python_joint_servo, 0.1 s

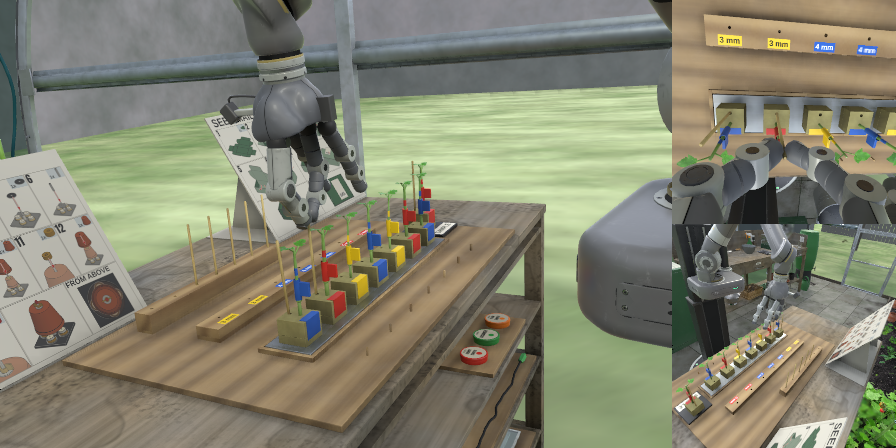R joints -53 30 -54 109 5 63 52, 556 56 176, 1 -11 -99, 18 -98 11, 0, tips 0 -13 176, 30 106 171, 0 10 178, -30 107 170. Torso joints 814. Camera -17 679 381, 62 -74 -26, -78 -62 -8
arm.servo_j([-0.931, 0.528, -0.947, 1.901, 0.087, 1.106, 0.912])
arm.gripper.move(0.000)
arm.move_thumb(0.000, -0.013, 0.176)
arm.move_index(0.030, 0.106, 0.171)
arm.move_middle(0.000, 0.010, 0.178)
arm.move_ring(-0.030, 0.107, 0.170)
torso.move(0.814)

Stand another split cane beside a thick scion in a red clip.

arm.servo_j([-0.927, 0.536, -0.940, 1.904, 0.098, 1.096, 0.913])
arm.move_thumb(0.000, -0.010, 0.174)
arm.move_index(0.030, 0.105, 0.171)
arm.move_middle(0.000, 0.005, 0.176)
arm.move_ring(-0.030, 0.108, 0.170)
